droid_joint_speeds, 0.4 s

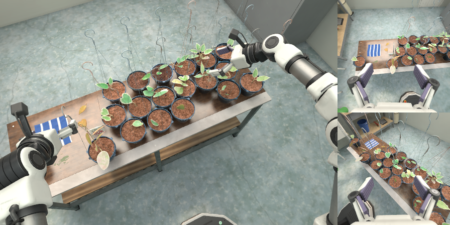R joints 142 10 65 41 -50 107, 753 -223 1242, 54 54 -64, 71 -71 0, 96. L joints 162 14 76 -3 -43 165, 678 345 1335, 68 -9 -73, -12 -99 0, 96. Torso joints 643. Camera 349 152 1891, 40 -18 -90, -42 -91 0

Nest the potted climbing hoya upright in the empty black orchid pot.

done
